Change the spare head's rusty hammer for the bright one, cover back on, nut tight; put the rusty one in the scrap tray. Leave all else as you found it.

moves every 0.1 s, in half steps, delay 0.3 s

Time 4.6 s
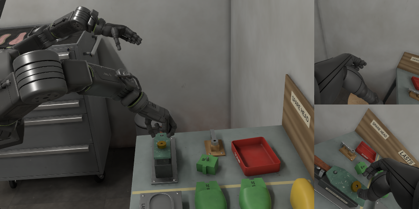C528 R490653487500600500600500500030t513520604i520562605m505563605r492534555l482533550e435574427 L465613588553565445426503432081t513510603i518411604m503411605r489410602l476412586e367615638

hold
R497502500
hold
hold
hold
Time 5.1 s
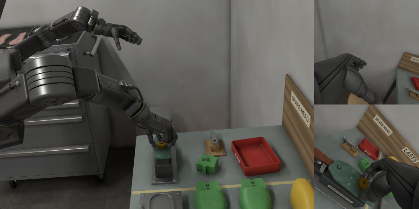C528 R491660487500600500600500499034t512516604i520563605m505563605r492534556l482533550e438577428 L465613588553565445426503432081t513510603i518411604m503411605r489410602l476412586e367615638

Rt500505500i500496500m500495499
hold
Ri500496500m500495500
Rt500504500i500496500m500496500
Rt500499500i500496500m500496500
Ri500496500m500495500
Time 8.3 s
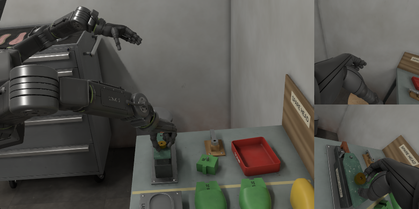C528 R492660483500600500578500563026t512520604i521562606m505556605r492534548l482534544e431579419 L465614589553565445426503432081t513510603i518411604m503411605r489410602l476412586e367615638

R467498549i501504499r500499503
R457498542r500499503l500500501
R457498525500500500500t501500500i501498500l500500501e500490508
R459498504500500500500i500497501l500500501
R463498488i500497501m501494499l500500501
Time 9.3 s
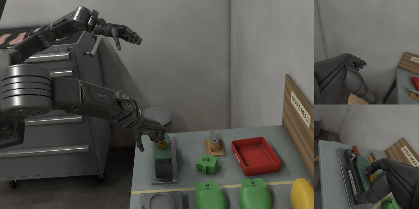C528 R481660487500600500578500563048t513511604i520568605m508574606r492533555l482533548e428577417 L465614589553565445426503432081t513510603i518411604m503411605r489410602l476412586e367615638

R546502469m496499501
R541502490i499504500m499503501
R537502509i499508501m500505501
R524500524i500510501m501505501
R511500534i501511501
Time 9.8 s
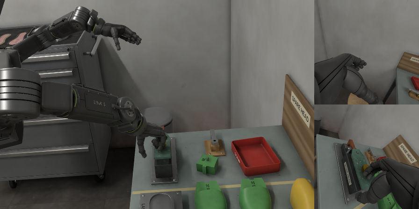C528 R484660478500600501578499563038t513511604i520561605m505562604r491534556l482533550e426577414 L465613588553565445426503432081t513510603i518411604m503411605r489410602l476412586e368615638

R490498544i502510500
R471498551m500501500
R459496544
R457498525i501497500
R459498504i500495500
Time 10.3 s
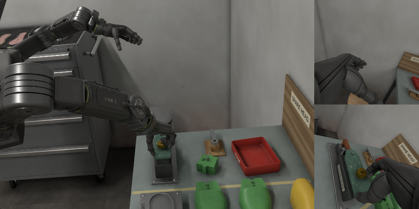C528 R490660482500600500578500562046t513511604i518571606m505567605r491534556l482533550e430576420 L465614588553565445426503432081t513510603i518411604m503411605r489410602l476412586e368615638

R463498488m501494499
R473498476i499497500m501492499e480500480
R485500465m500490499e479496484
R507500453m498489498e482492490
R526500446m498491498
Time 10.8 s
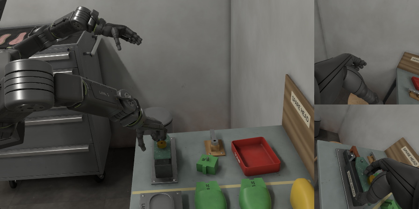C528 R482660487500600500578500562048t513511604i520569605m506574606r491534556l482533550e429575419 L465614589553565445426503432081t513510603i518411604m503411605r489410602l476412586e367615638

R543500452m495493499
R546504469
R543504489m498503501
R537502509i500508500m500505501
R524500524i501510501
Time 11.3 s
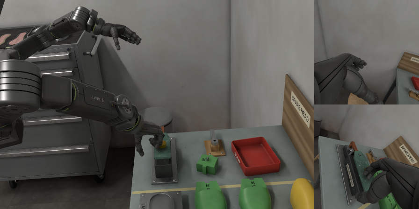C528 R483659480500600500578499563039t513511604i520564605m506562604r491534556l482533550e425574417 L464613589553565445426503432081t513510603i518411604m503411605r489410602l476412586e368615638

R512498535i501512501m501503501
R488498545i502510500e518490530
R471498551e515500516
R459496541i502501500e506506500
R459498524i500497500
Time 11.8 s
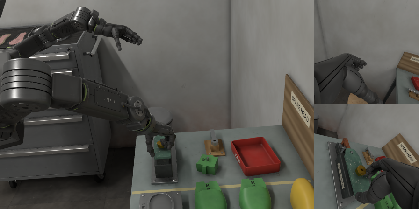C528 R490660480500600500578500562044t513511604i518568606m505567605r491534556l482533550e429574420 L465614588553565445426503432081t513510603i518411604m503411605r489410602l476412586e368615638

R460498503i500495500
R463498488i499495500m501494499
R473500476m500492498
R485500465m499490498
R507500453m498490498
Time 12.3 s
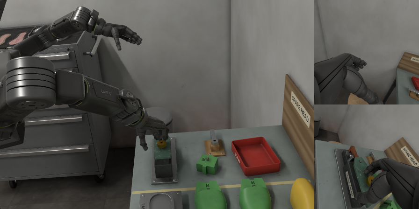C528 R483660488500600500578500562048t513511604i520570605m505573606r491534556l482533550e430575421 L465614589553565445426503432081t513510603i518411604m503411605r489410602l476412586e367615638

R527500445m497492499
R541500451
R546504469
R541504490m499503501
R537502509i500508501m500505501
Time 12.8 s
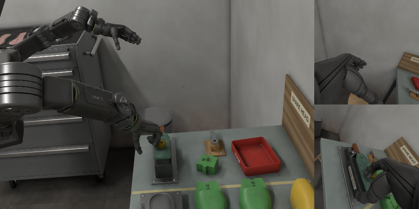C528 R481659482501600500578499563041t513511604i520567605m507562603r491534556l482533550e425575416 L464613589553564445426503432081t513510603i518411604m503411605r489410602l476412586e367615638

R525500523i500511501
R512500535i501513501
R490500547i502511500e520488531
R470498549i502507500e514498517
R460496539i502502500e507504501
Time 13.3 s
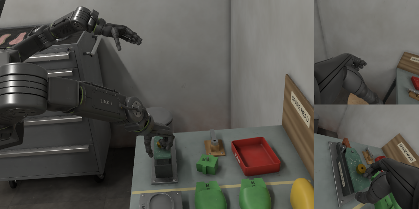C528 R489660479500600500578500562041t513511604i518562605m505566605r491534556l482533550e428575418 L465613588553565445426503432081t513510603i518411604m503411605r489410602l476412586e368615638

R457496522i500496500
R460498503i500494500
R463500488m501494499
R473500476m501492499
R485500465m500490499
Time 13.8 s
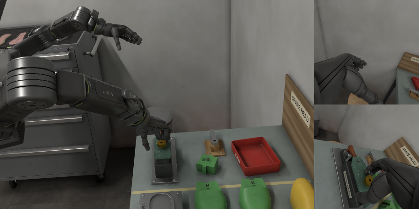C528 R485659488500600500578500562049t513511604i520573605m504573606r491534556l482533550e431575421 L465613589553565445426503432081t513510603i518411604m503411605r489410602l476412586e367615638

R507500453m499489499
R527500445
R543500452m496494499
R544504468m497501500
R541504490m498503500
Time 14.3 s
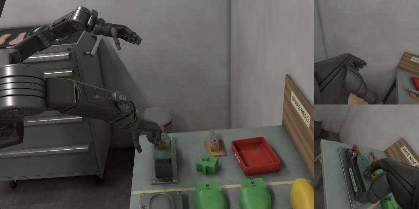C528 R480659484500600500577499563045t513511604i520568605m509568605r491534556l482533550e426576416 L465613589553564445426503432081t513510603i518411604m503411605r489410602l476412586e367615638

R534502509i500508500m500505501
R522500526i500509500
R510498535i501508500m501503501
R490498544i502505500
R471498548
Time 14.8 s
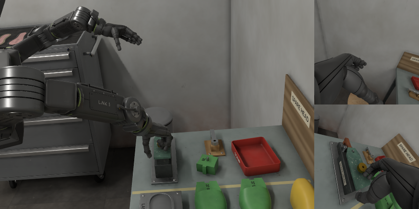C528 R488659478500600500578500562040t513511604i519563605m505565604r491534556l482533550e427576416 L465613588553565445426503432081t513510603i518411604m503411605r489410602l476412586e368615638

R460498542i501499500e507484524
R459498532i500497500
R479500521i499496500
R504500513m499496499e514508509
R530500499m500499499e517516503
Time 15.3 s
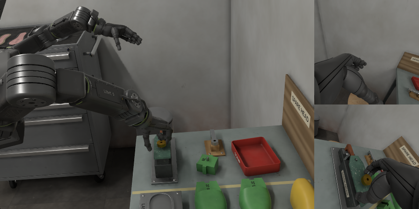C528 R486659487500600500578500562048t513511604i521572605m506571606r491534556l482533550e431573423 L465613589553565445426503432081t513510603i518411604m503411605r489410602l476412586e367615638

R545498483e514518497
R537498481m500501500
hold
R506498494
hold
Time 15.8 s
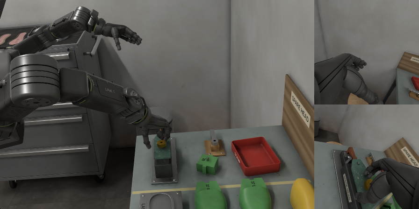C528 R488659489500600500578500562044t513511604i520568605m505567605r491534556l482533550e433575423 L465613588553565445426503432081t513510603i518411604m503411605r489410602l476412586e367615638

hold
hold
hold
hold
R497500500
hold
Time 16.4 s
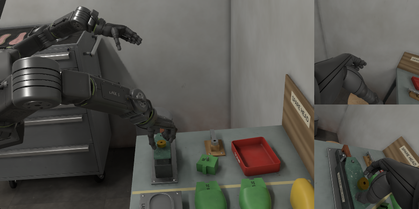C528 R491659487500600500578500562044t513511604i520568605m505568605r491534556l482533550e433576423 L465613588553565445426503432081t513510603i518411604m503411605r489410602l476412586e367615638

hold
R497500500
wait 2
R496500516499528501500t500498500i500502500m500502500e513508510
R497502534499558501500t500492500i500508500m500508500e528510529
R498504547500578497500e542510548
R500506551501584496500e550514560
R500508542501578496500e550520557
R498514530503566497500e546530547
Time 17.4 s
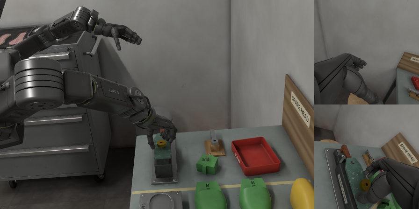C528 R490660489499600499586502552049t513509604i520570605m505570605r491534556l482533550e435576424 L465613588553565445426503432081t513510603i518411604m503411605r489410602l476412586e367615638

R498516516501542499500e534526531
R499516507
R499510501500508500500
hold
hold
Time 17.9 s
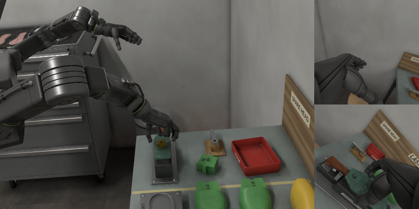C528 R490662498500600500600500503060t513503604i520576605m505576605r491534556l482533550e444581435 L465614589553565445426503432081t513510603i518411604m503411605r489410602l476412586e367615638

hold
Rt500504500i500496500m500497500
Rt500506500i500494500m500495500
Rt500506500i500494500
Rt500506500i500494500m500495500
Rt500505500i500494500m500495500
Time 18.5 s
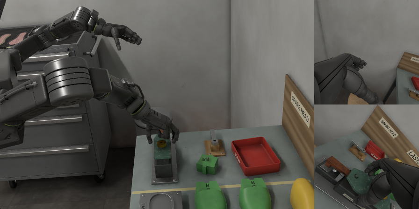C528 R490664498500600500600500499059t513504604i520575605m505575605r491534556l482533550e445582436 L465613589553565445426503432081t513510603i518411604m503411605r489410602l476412586e367615638

Rt499500500i500499500m500495500
Rt500505500i500498500m500498500
Rt501518498i500493500m500494499r500500498l500500499
Rt502529494i499487498m500489497l501500498
Rt502531493i499485498m500487497r500500497
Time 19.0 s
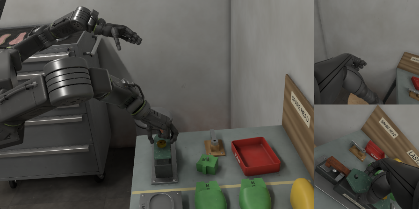C528 R491664498500600500600500499048t513508604i520569605m505568605r491534556l482533550e445581436 L465613588553565445426503432081t513510603i518411604m503411605r489410602l476412586e367615638

R499498499t502531492i499483497m499485496l501501498
R497494497507500499500r500500498l501500498
R499490496514500500500t503531492r500500498l500500498
R497486494520500500500i498483497r500500498l500500498
R497484494520500500500
R499486496514500500500m500485496r500500498l500501498
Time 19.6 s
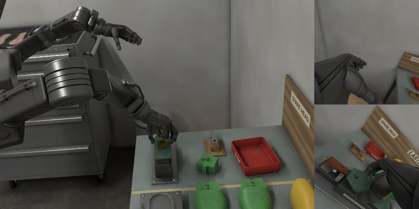C528 R490663498500600502600500499044t512511604i520568605m505568605r491534552l483533547e445582435 L465614589553565445426503432081t513510603i518411604m503411605r489410602l476412586e367615638

hold
R499496499
Rr500501498l500501499
hold
hold
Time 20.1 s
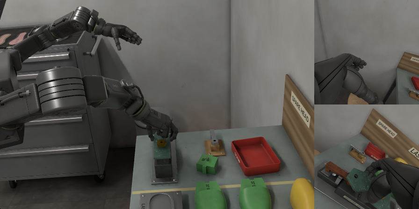C528 R491661498500599512600500499044t513511605i520568605m505568605r491534550l482534544e443584429 L465613588553565445426503432081t513510603i518411604m503411605r489410602l476412586e367615638

R494498497500488500500
R489498497500474500500
R483498497500454500500r500501499
R477498494499438499500
R475500491499424499500
R472500488499416499500
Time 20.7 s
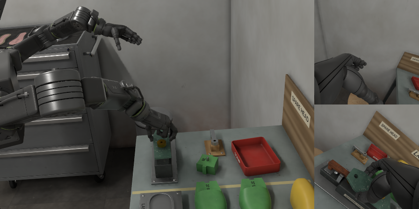C528 R490661497499599512600500508044t513511605i520568605m505568605r492535548l482535543e442584427 L465614589553565445426503432081t513510603i518411604m503411605r489410602l476412586e367615638

R473500484499412499500e475508466
R476500481497412497500e480520466
R479502479499412496500
R480502477499412496500
R482502476500418494500
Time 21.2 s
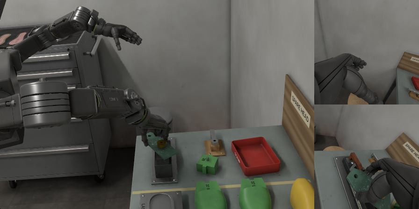C528 R484662495493599507580501561044t513511605i520568605m505568605r492536547l482535543e436586419 L465614589553565445426503432081t513510603i518411604m503411605r489410602l476412586e367615638

R486502477500428494500
R489504483499444493500
R492504489497460491500
R493504493499478490500
R494504497497490491500
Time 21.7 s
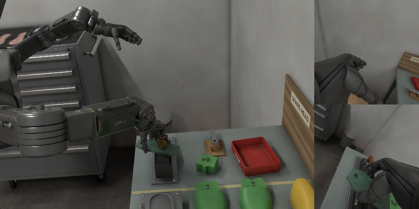C528 R481663491494600502533500594044t513511605i520568605m505568605r492536547l482535543e434597411 L465613588553565445426503432081t513510603i518411604m503411605r489410602l476412586e367615638

hold
hold
hold
R497498500501500499500
hold
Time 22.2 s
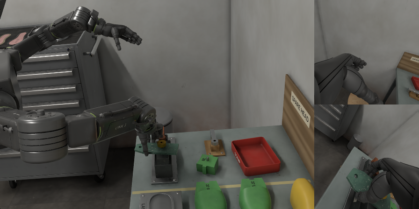C528 R480664489500600500520500598044t513511605i520568605m505568605r492536547l482535543e434599410 L465613588553565445426503432081t513510603i518411604m503411605r489410602l476412586e367615638

hold
R499498499500500500500
Rt500516497i499491499m500492498
Rt499500500i500499500m500499500
R499492501t500499500i500501500m500501500
R499482501t500499500i500502500m500502500
R501476510500510500500t501499500i500503500m500502500
R507474521500530500500t501498500i500503500m500503500
